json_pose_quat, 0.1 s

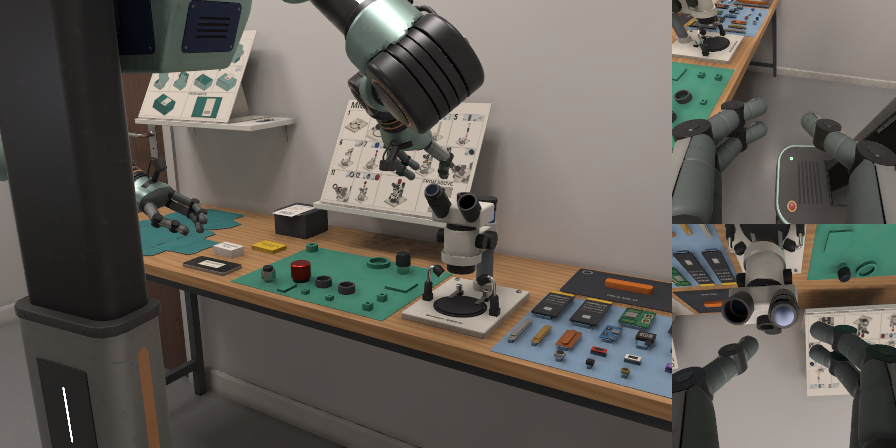R 395 -328 310, 71 -8 -70, 12 99 1, 45, tips 0 -32 146, 12 31 146, -12 31 147. L 218 92 205, 0 -88 -47, -100 0 0, 30, tips 0 24 145, 12 -23 146, -12 -23 146. Base. Camera -677 -742 532, 84 48 -27, 49 -87 -3
{"right": {"position": [0.395, -0.328, 0.310], "rotation": [0.388, 0.056, 0.920, -0.019], "gripper": 0.045, "thumb": [0.000, -0.032, 0.146], "index": [0.012, 0.031, 0.146], "middle": [-0.012, 0.031, 0.147]}, "left": {"position": [0.218, 0.092, 0.205], "rotation": [0.365, 0.604, -0.608, 0.365], "gripper": 0.030, "thumb": [0.000, 0.024, 0.145], "index": [0.012, -0.023, 0.146], "middle": [-0.012, -0.023, 0.146]}, "base": [0.000, 0.000, 0.000]}

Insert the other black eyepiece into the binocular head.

{"right": {"position": [0.393, -0.328, 0.310], "gripper": 0.046}, "left": {"position": [0.217, 0.092, 0.206], "index": [0.012, -0.023, 0.147], "middle": [-0.012, -0.023, 0.147]}, "base": [0.002, 0.001, 0.000]}
